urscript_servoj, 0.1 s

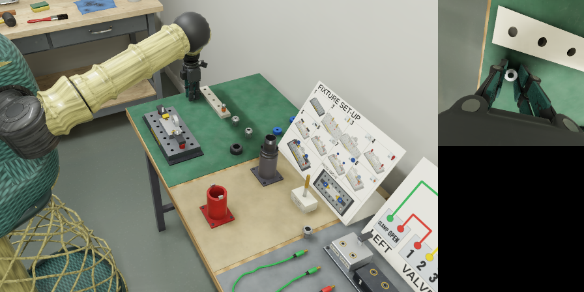R joints 105 12 46 78 118 56 -107, 852 -15 869, -1 0 -100, -39 -92 1, 23. Torso joints 708. Camera -216 -1115 1894, 57 50 -66, 66 -75 0
servoj([1.8242, 0.2148, 0.7998, 1.3533, 2.0525, 0.9755, -1.8588])
rq_move(202)
set_torso([0.708])

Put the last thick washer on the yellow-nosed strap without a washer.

servoj([1.8439, 0.2162, 0.7983, 1.3647, 2.0639, 0.9812, -1.8588])
rq_move(254)
